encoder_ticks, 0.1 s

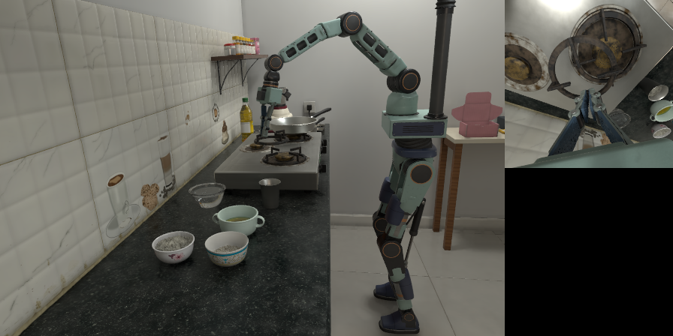R joints -22 42 4 76 2 49 -22, 613 297 210, 17 17 -97, -71 70 0, 4. Torso joints 445. Base. Camera 330 1712 501, 22 -93 -29, -97 -22 -6
1794,2525,2096,2911,2075,2610,1801,4,445,0,0,2048

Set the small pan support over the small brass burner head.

1852,2538,2103,2888,2080,2626,1744,0,445,0,0,2048
